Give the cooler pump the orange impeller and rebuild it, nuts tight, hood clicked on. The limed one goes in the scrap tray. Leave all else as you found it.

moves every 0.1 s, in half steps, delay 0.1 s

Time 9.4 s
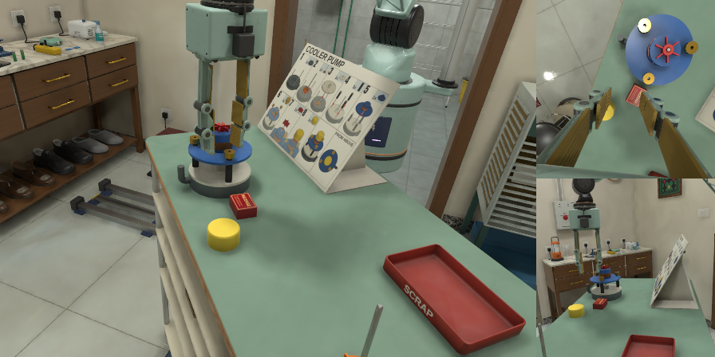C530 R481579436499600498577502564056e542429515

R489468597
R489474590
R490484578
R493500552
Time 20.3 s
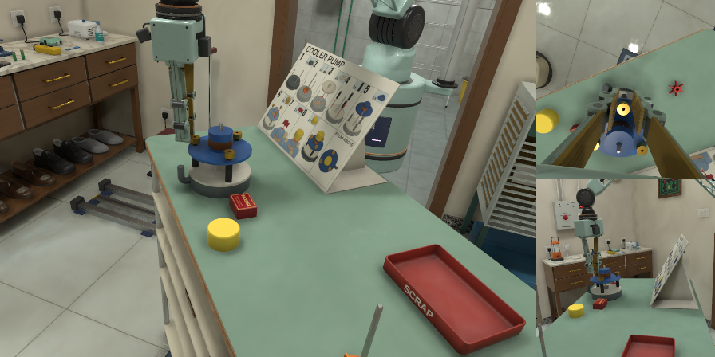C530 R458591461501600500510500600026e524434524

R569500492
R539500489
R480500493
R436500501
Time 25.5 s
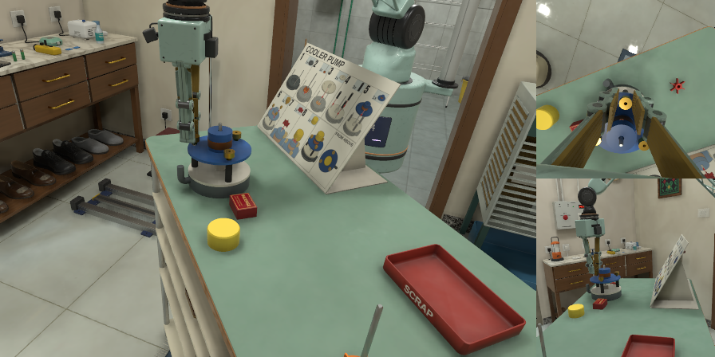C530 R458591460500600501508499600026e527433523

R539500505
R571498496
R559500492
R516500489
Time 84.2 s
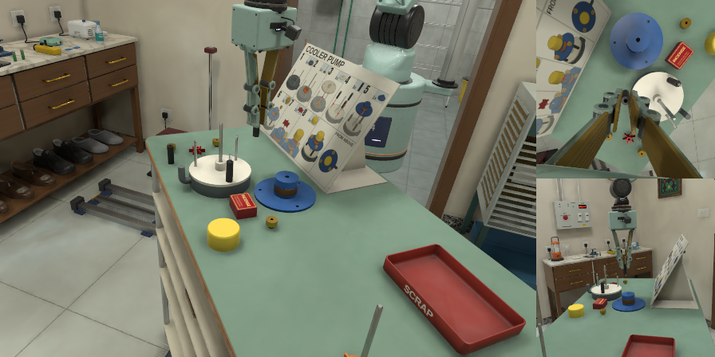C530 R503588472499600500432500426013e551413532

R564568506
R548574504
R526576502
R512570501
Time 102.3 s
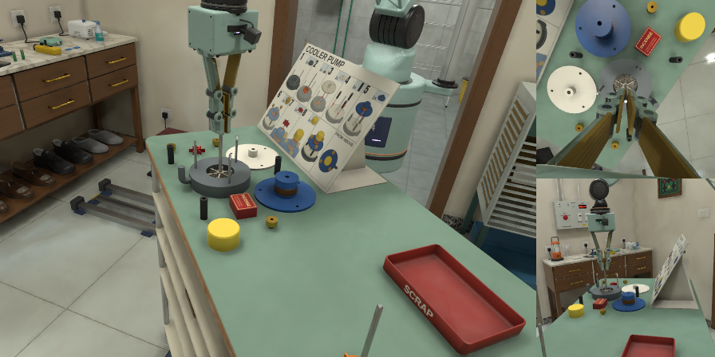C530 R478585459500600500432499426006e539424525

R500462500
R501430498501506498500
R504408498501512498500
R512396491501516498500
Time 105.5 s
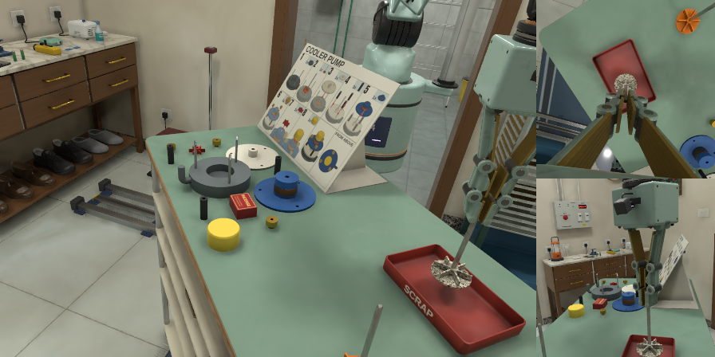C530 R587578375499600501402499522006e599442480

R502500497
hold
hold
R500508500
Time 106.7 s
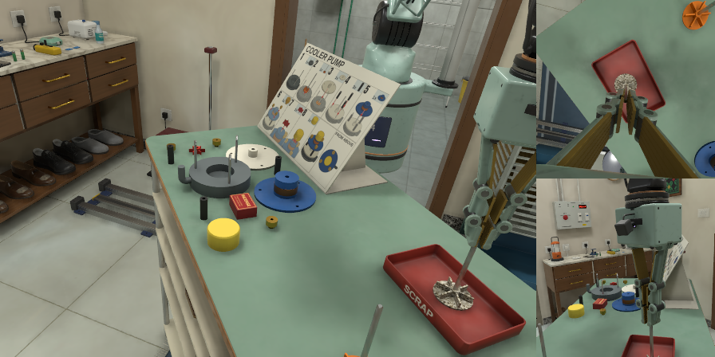C530 R588587374500600500403500525006e598446477

hold
hold
hold
hold
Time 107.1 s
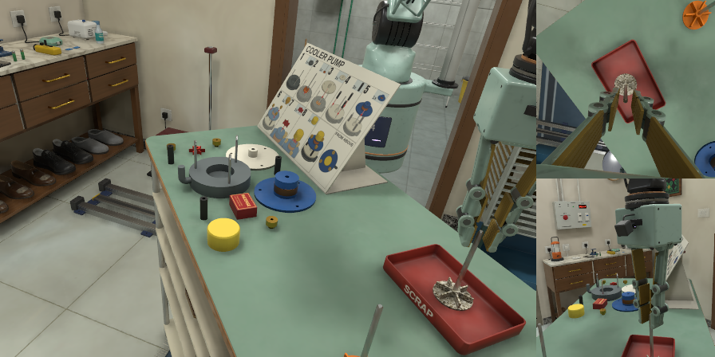C530 R588587374500600500403500525026e598446477

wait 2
R500484500496500502500
R500462500493500502500
R497430500493500502500
R490412493493500502500
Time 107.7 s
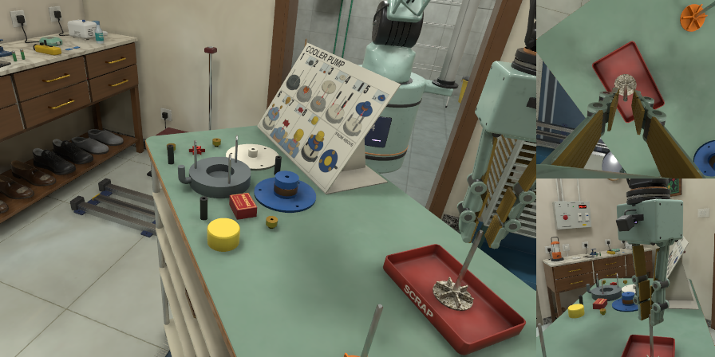C530 R588584375499600497403500525026e599443480

R475410481493500502500
R456422466493500502500
R436456448494500501500
R423484439494500501500
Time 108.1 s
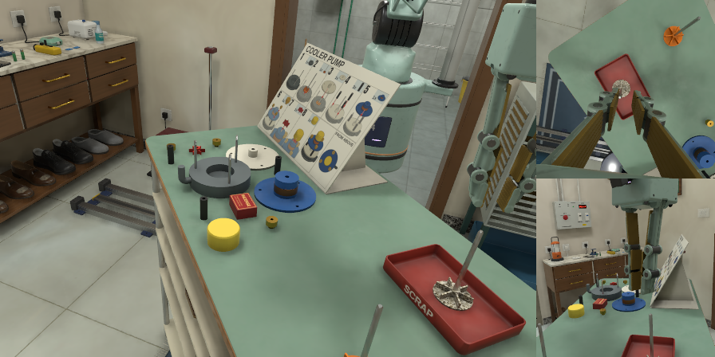C530 R583565371498600492403500525026e597436486

R416508433
R417520434496500502500
R419530435
R420534436
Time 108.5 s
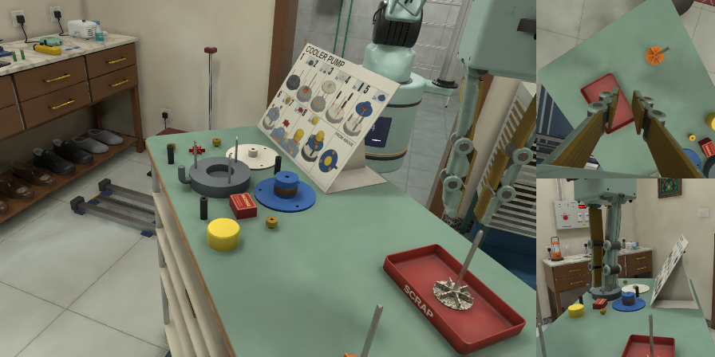C530 R564565356498599490403500525026e586452475

R419538435
R420540436496502502500
R425540440
R433538446
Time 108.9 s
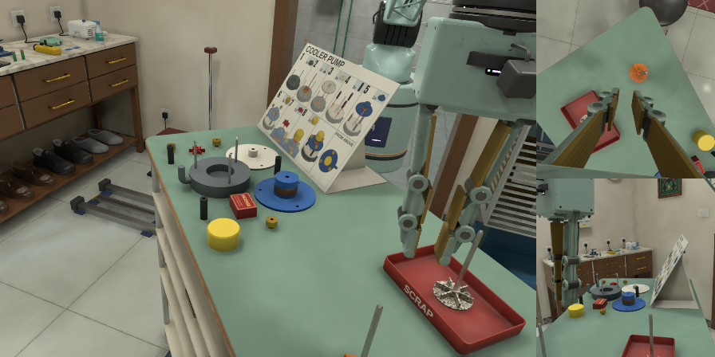C530 R550571344498599490403500526026e578468466

R454532462
R471524478
R487514490
R495506494
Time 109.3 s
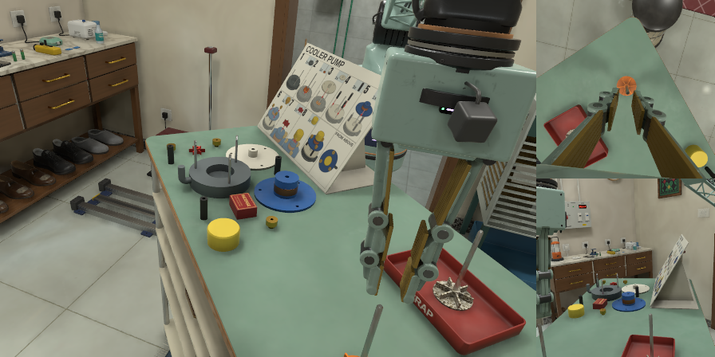C530 R539577336498599490403500526026e572487459

hold
hold
R498510496
R498522493
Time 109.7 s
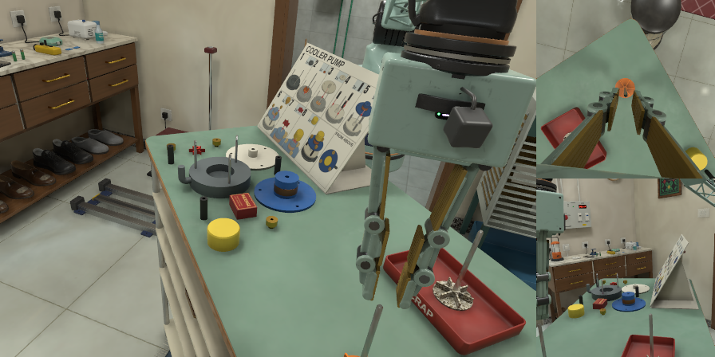C530 R539577335497599489403500526026e572487459

R498540493
R500548497
R500540500
R500524500
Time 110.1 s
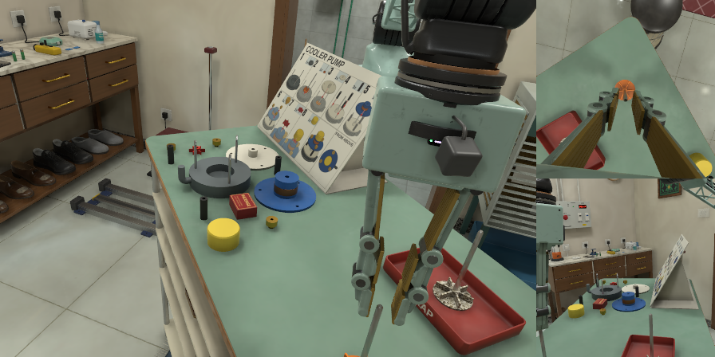C530 R538585334497599489403500526026e572491457

R500508500
hold
hold
R500498500500500500474
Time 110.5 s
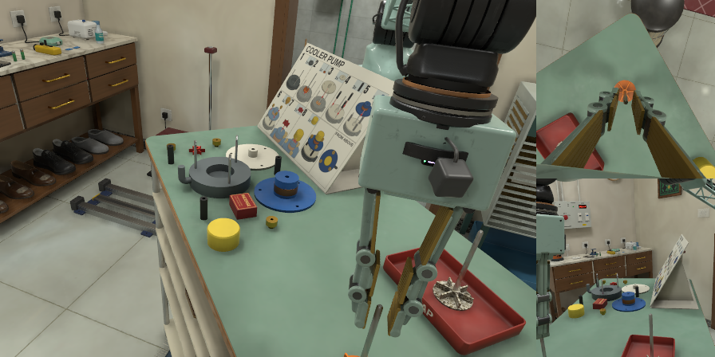C530 R538588334497599489403500526026e571491457

hold
hold
hold
hold
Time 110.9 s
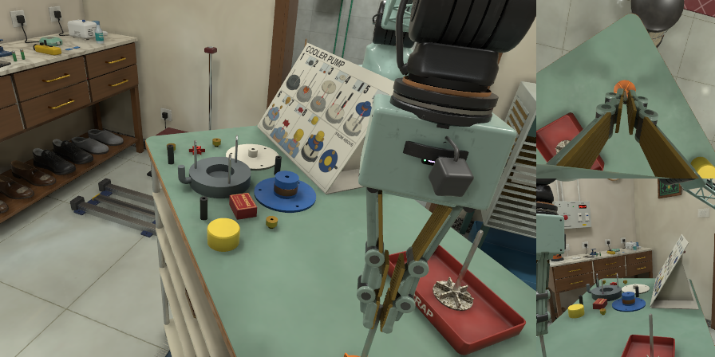C530 R538588334497599489403500526007e571491457

hold
hold
hold
R499482502
R495462509
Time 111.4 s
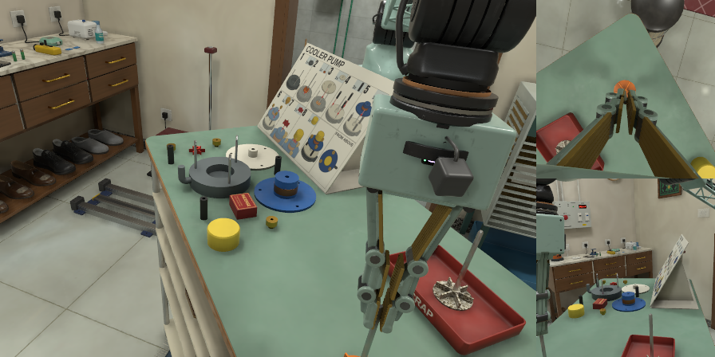C530 R538588334497599489403500526006e571491457

R484444533
R472440559
R462446582
R457456593
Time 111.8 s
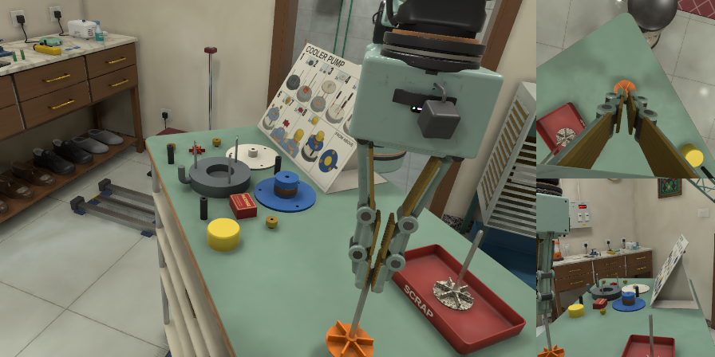C530 R534577343496599487403500526006e571477463

R456470597
R456474597
R453476597
R453480597
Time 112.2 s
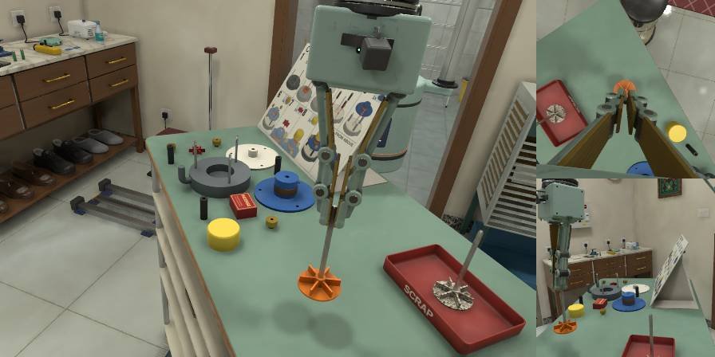C530 R525570363497599486403500526006e566453479

R453482597
R453484597
R453484597
R453484597
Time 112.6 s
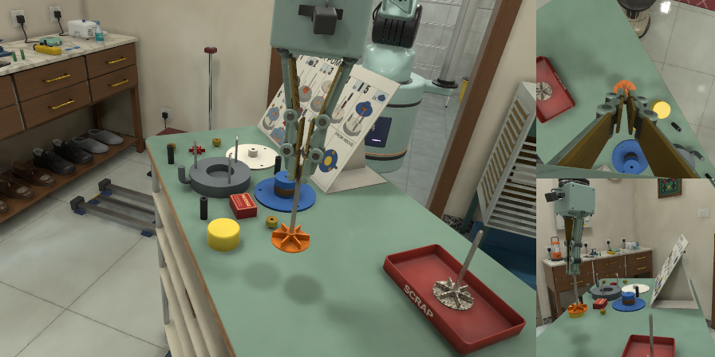C530 R514567384497599486403500526006e562438493

R454482596
R453482597
R453484597
R453486597
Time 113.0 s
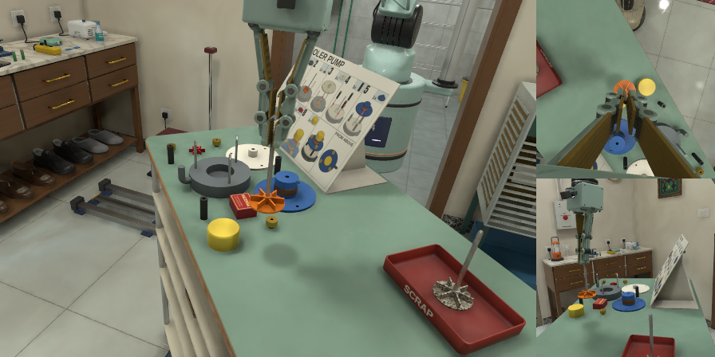C530 R504563405497599487403500526006e558427507

R453484597
R453482597
R453484597
R453486597
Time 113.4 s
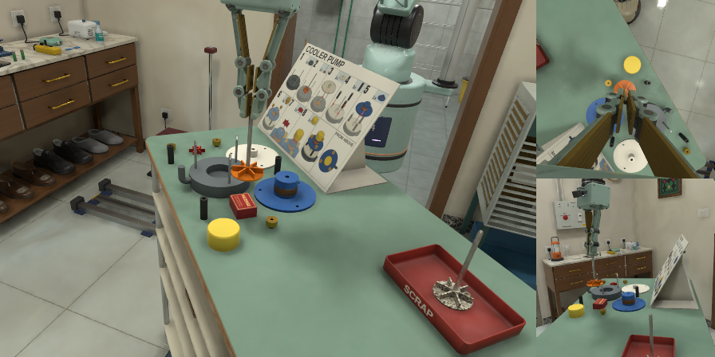C530 R493560429497599487403500526006e554417524

R451488596
R453490597
R455494592
R459498582
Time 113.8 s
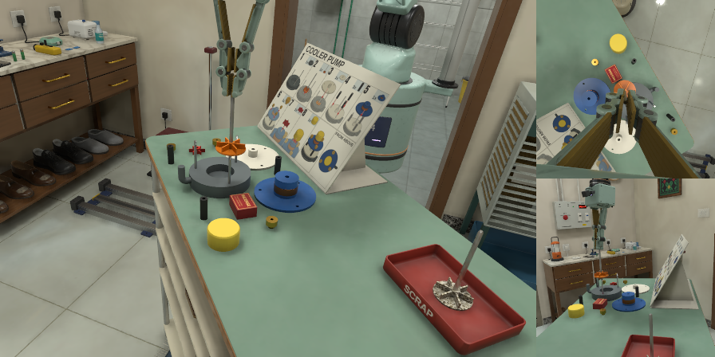C530 R484558447497599487403501526006e551412533

R471504558
R482510534
R492508514
hold
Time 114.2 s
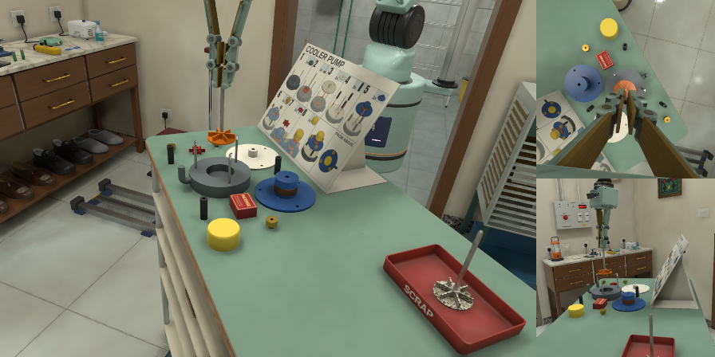C530 R478559458497599488403500526006e549410540

hold
hold
R498524499
R498546499
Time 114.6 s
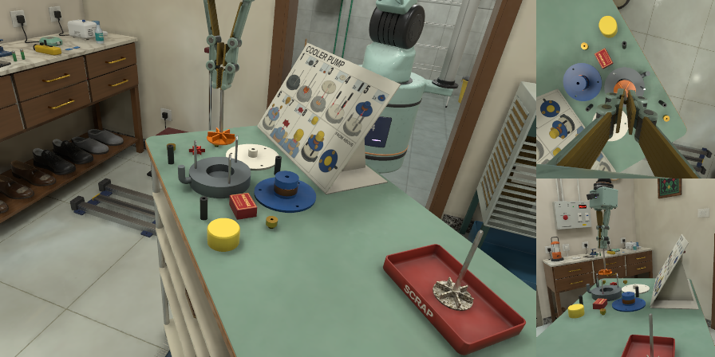C530 R478561458497599489403500526006e548411539

R500560497
R501554498
R498554499
R498552499
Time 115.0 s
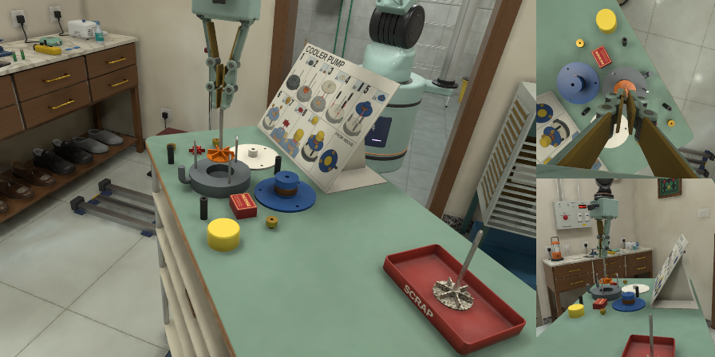C530 R478572458497599489403500526006e545414535

R500540500
R502526501
R500516500
R500516500
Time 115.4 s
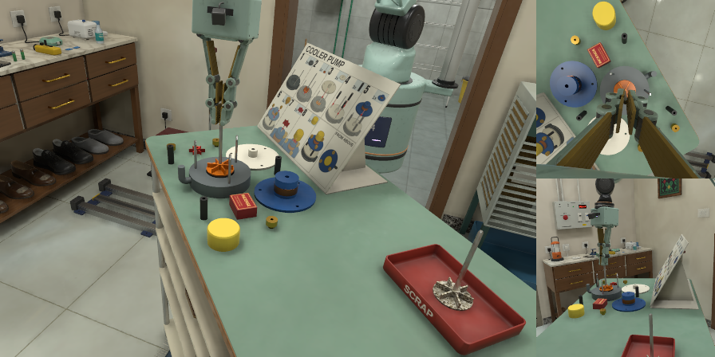C530 R478580458497599489403500526006e542418532

R500520500
R500522500
R500520500
R502514501
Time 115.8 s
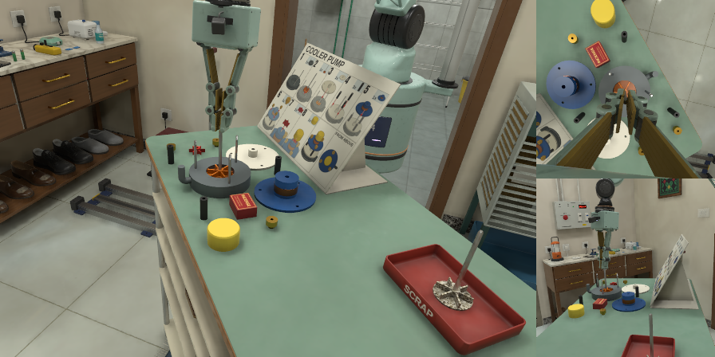C530 R478585458497599489403500526006e540420530

R502506501
hold
hold
R500502500500500500520
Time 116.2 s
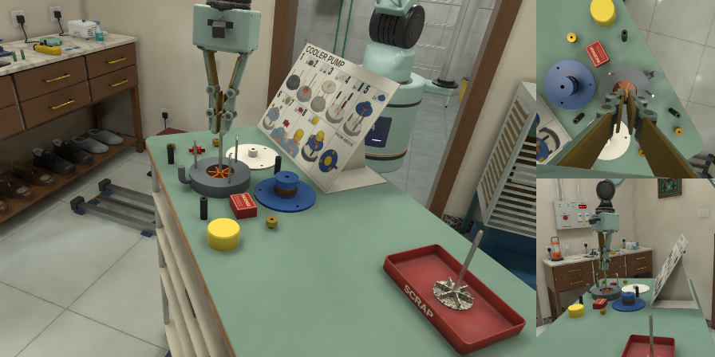C530 R478585458497599489403500526006e540420530

hold
hold
hold
hold
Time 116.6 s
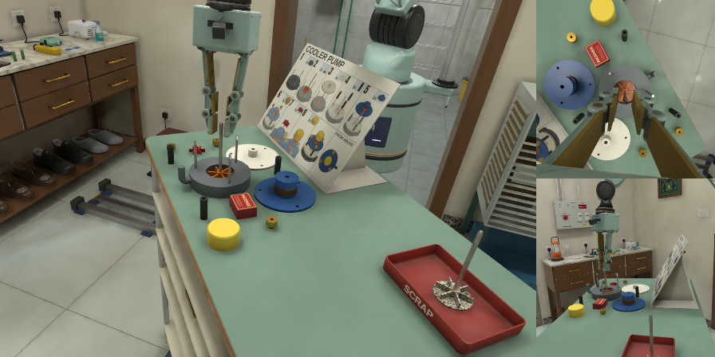C530 R478585458497599488403500526026e540420530

hold
R500490500
R500472500504500498500
R502446501507500498516
R502426504508500499500
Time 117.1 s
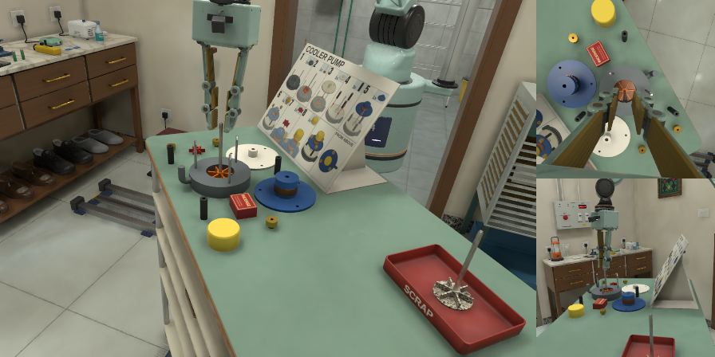C530 R478579458498600491403500526026e542418531

R507436513508500499500
R514470528508500496500
R522518544508500496500
R531554559508500496500
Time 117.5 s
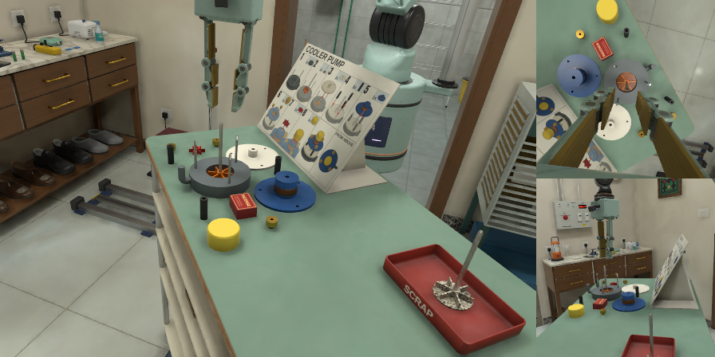C530 R480571462498600495403500526042e545414534

R537574566507500498500
R536582568506500499500
R536580571
R536580571
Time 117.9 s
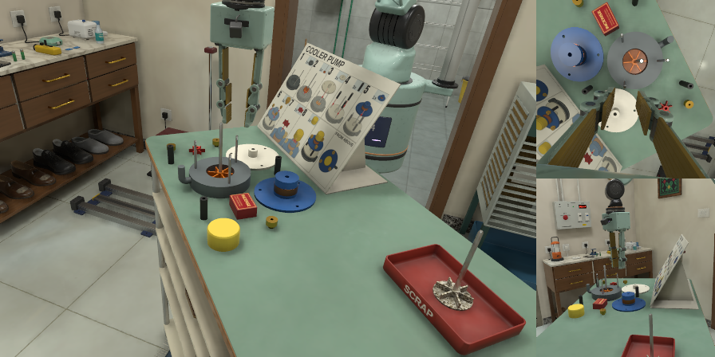C530 R488587476499600499403500526042e544415535

R536578568
R534572564
R528558552
R519540535
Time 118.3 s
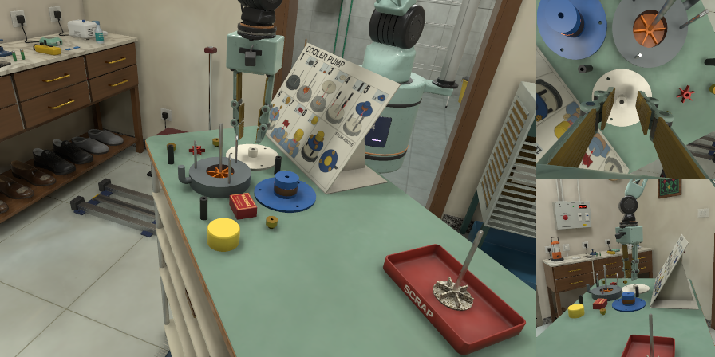C530 R495604491499600499403500526042e539417535

R511522519
R504510508
hold
hold
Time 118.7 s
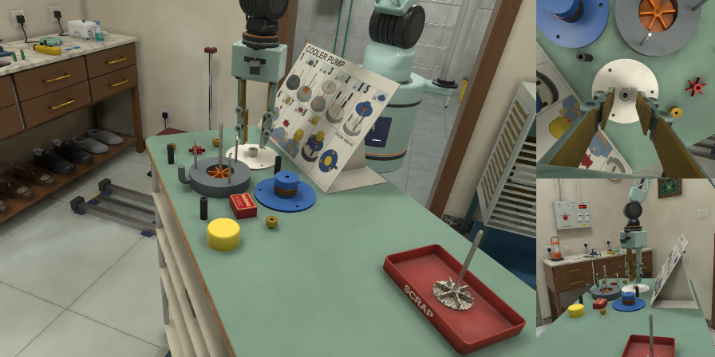C530 R497608494499600499403500526042e537419534

R500506500501500498500
R502516501
R500528500
R500532500
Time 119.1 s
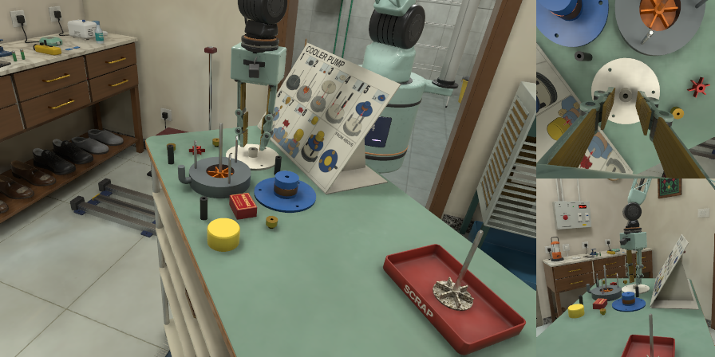C530 R497611494500600499403500526042e535421532

R500528500
R500518500
R500506500
hold
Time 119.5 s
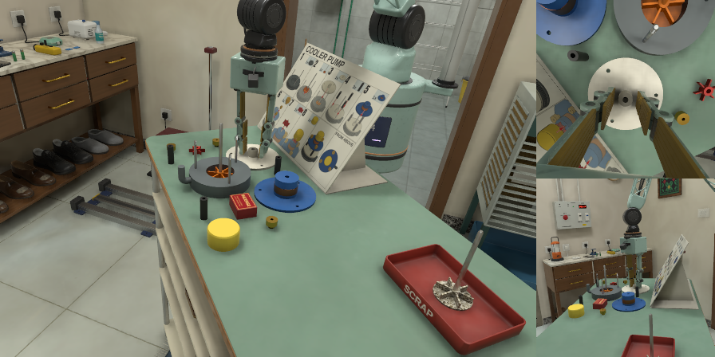C530 R497615494500600500403500526042e533424530

R500500500500500500460
R500500500500500500460
R500500500500500500460
R500500500500500500460
hold
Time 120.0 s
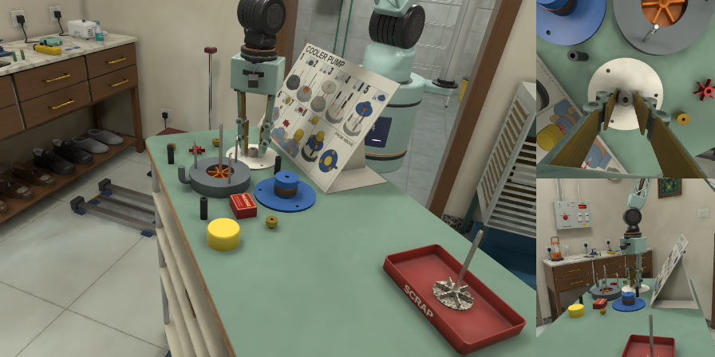C530 R497615494500600499403500526025e533424530

hold
hold
hold
R500482500
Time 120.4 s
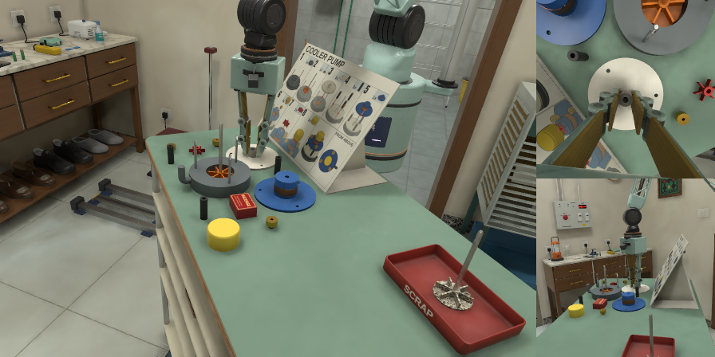C530 R497615494500600500403500526025e533424530

R500458500
R500426500
R496406495
R494394488
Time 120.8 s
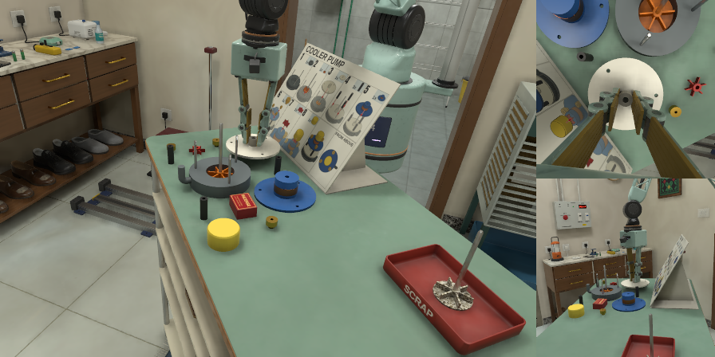C530 R497604494500600499403500526025e538419534

R492392481
R486398472
R479402459
R468420440
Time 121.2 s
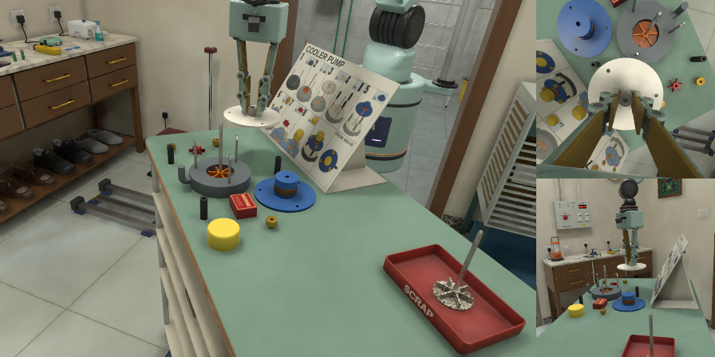C530 R495582490500600499403500526025e548408544

R460440424
R453468411
R450488404
R452498405
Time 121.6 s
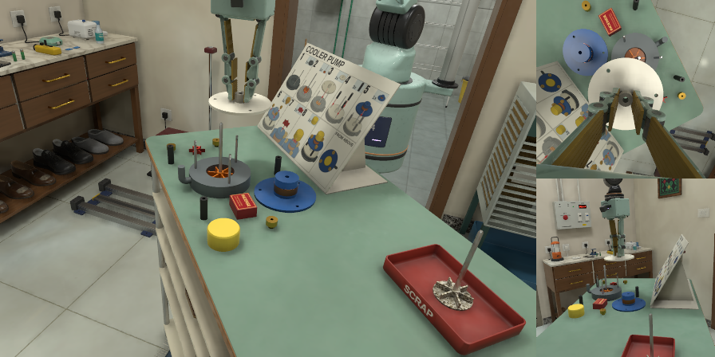C530 R485570471501600501403501526025e547412537

R456502413
R467502434
R479502459
R492500481
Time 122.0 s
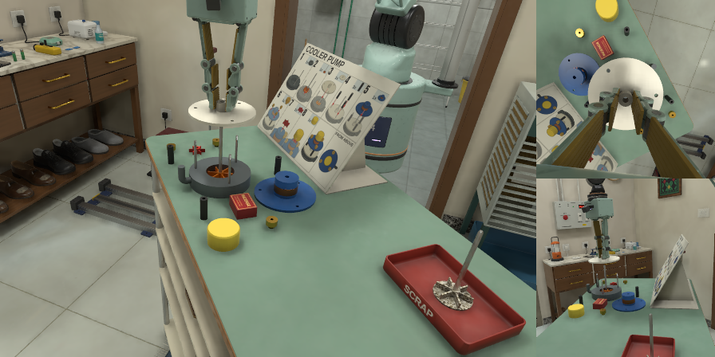C530 R478570457501600501403501526025e543419529

hold
hold
R499500502
hold
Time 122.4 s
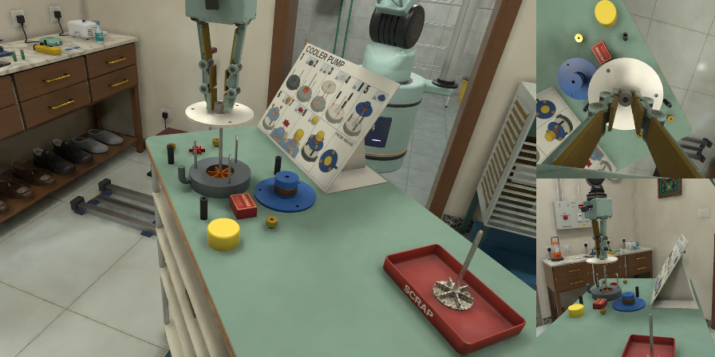C530 R478570456500600499403500526025e543419529

hold
R503510510
R505522519
R503526515
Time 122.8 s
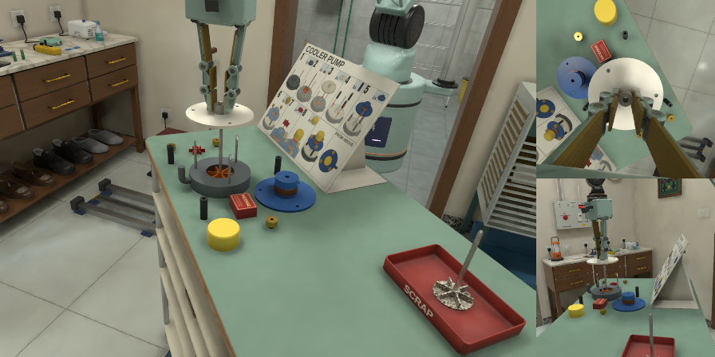C530 R478572457500600500403500526025e542419529

R502520507
R500516500
R500518500502498501500
R500530500
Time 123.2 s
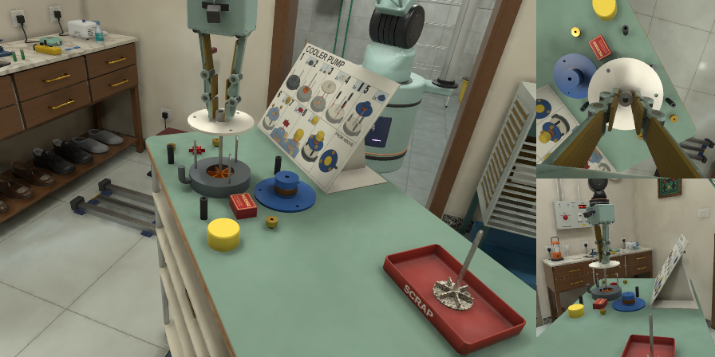C530 R478576459500600500403500526025e541420529

R501544498
R501558498
R500568500
R500572500
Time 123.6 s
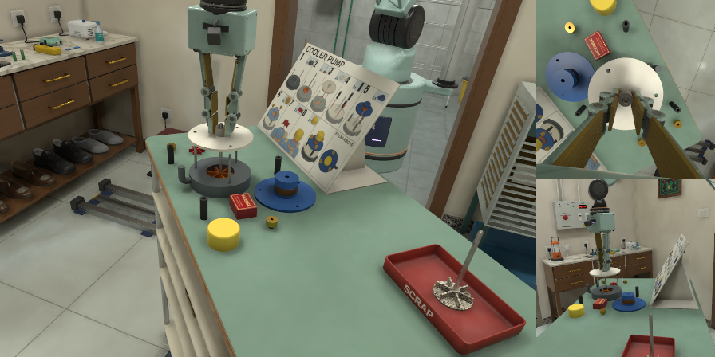C530 R478587458500600500403500525025e538424525

R500572500
R500572500
R502568501
R500546500
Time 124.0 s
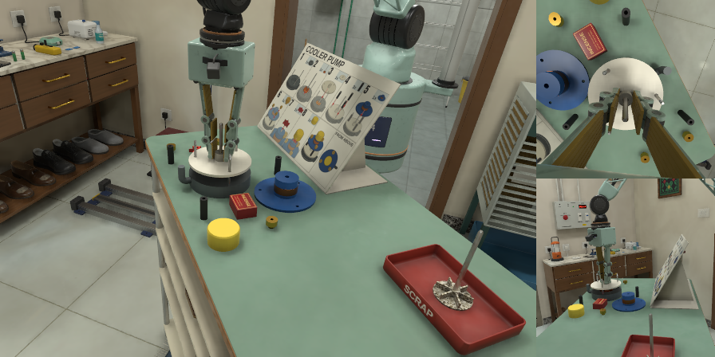C530 R478605458500600500403500525025e532433518

R500522500500500500517
R500506500
hold
hold
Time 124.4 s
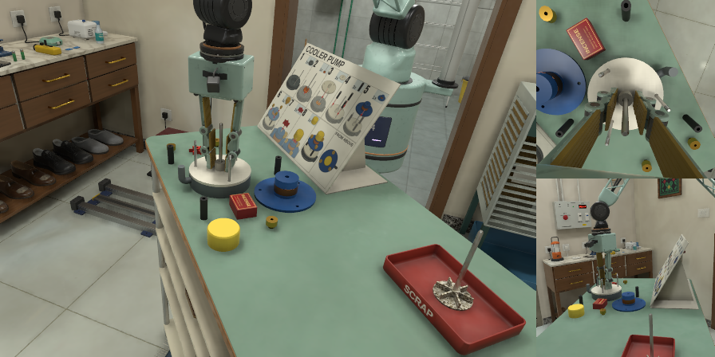C530 R478608458500600500403500525039e531435517

hold
hold
R500482500
R500462500
R500432500
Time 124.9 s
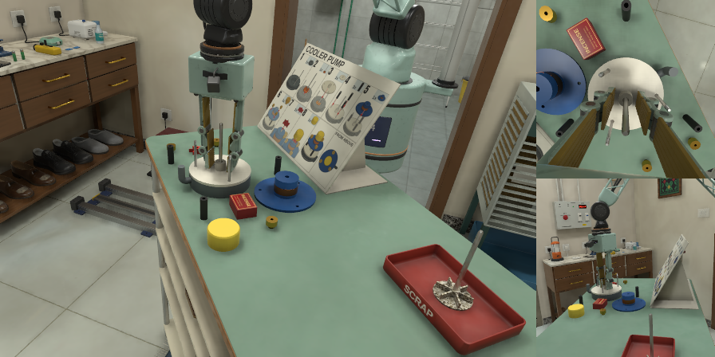C530 R478605458500600500403500525042e532433518

R500410500
R500396500500500500500
R500396500500500500488
R500404500
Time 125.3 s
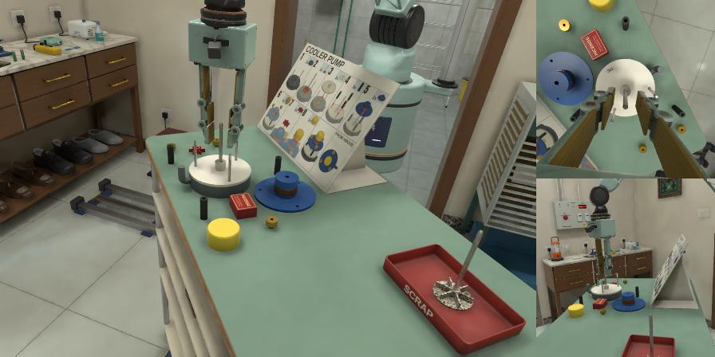C530 R478586458499600499403499525042e539423526

R499412494
R497442480
R496480466
R492526448
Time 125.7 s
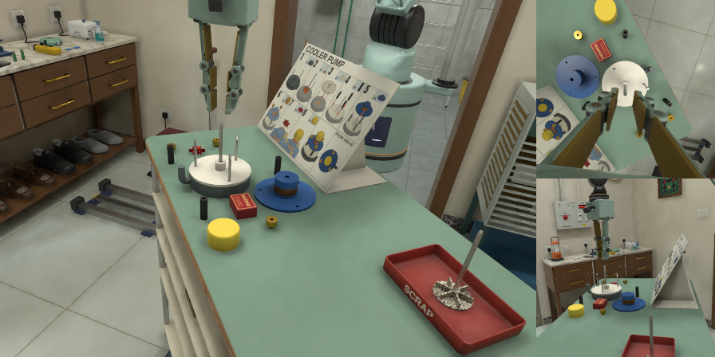C530 R478570457499600499403499525030e543418530

R492556436
R490572427
R490574424
R490574424
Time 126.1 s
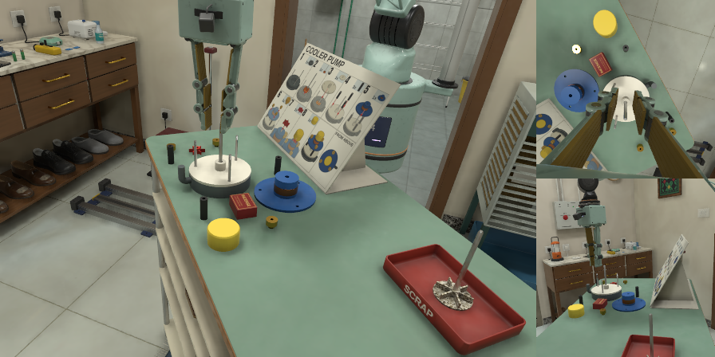C530 R476581442500600501403500525030e537432515

R490576424
R490572427
R492564436
R494548452
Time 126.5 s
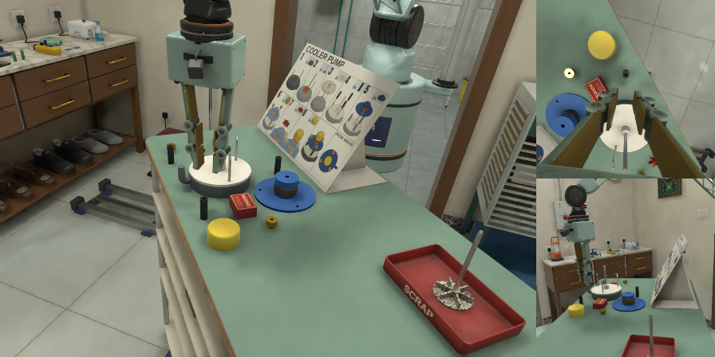C530 R475594428501600502403500525030e534444504

R495528471
R498514486
hold
hold
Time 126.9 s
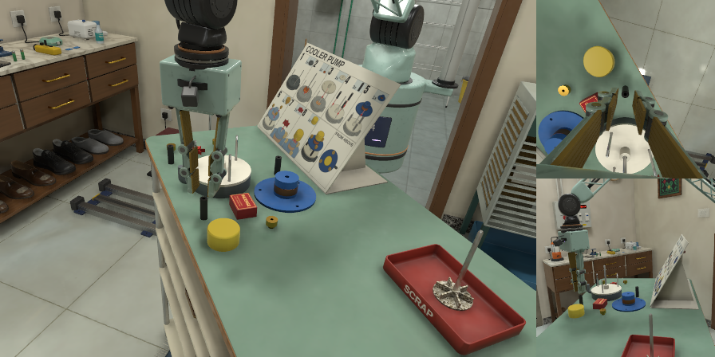C530 R474602421500600501403500525030e532451499

hold
R500510500
R502520501
R500534500
